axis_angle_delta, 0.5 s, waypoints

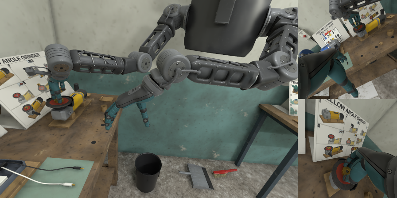R 557 -554 132, -2 -4 -100, -43 -90 5, 27, tips 11 25 124, 25 65 125, 6 69 125, -10 43 56. L 577 -175 164, 0 0 -100, -46 89 0, 96, tips 15 12 123, 21 -106 124, 4 -106 125, -13 -107 122. Base. Camera 890 15 427, -83 -35 -43, -43 90 10

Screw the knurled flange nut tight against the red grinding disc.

right position: -0.1 0.0 1.7; rotation: 0.07 0.09 -0.99 0.6; gripper: 5.9; thumb: 0.3 -1.8 -0.1; index: -0.1 2.1 -0.1; middle: 0.1 1.6 -0.1; ring: 0.0 -0.1 0.5
left position: -0.1 0.0 0.0
base: 0.0 0.0 0.0
